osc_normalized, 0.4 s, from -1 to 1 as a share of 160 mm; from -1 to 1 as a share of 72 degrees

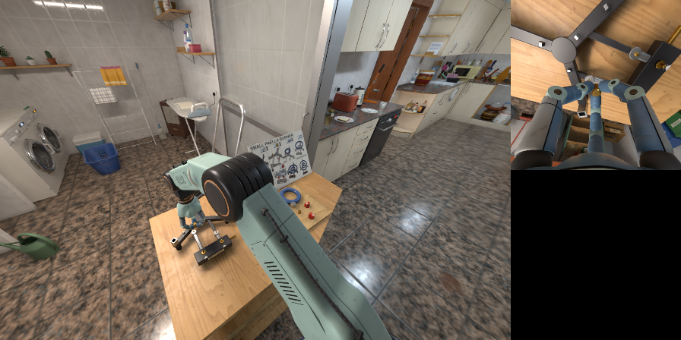R 562 227 100, -1 -1 -100, -100 -4 1, 9, tips 0 -12 146, 12 7 146, -11 6 146. Base. Camera 50 175 713, 74 -33 -59, -41 -91 0

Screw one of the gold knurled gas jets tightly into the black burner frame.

[0.017, 0.074, -0.072, 0.001, 0.001, 0.029, 1.00, 0.000, 0.000, 0.000, 0.000, 0.000, 0.000, 0.000, 0.000, 0.000, 0.000, 0.000, 0.000]
